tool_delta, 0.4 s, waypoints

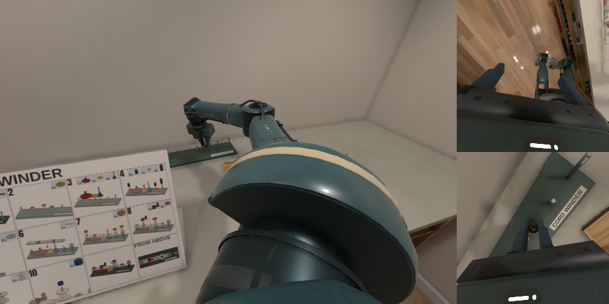R -109 433 705, 11 95 28, 92 1 -40, 21. L -374 154 -242, 0 100 0, 41 0 91, 110. Base. Head -66 34. Camera 492, 0 56 83, 100 0 0

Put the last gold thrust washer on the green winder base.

R498501508500500500490
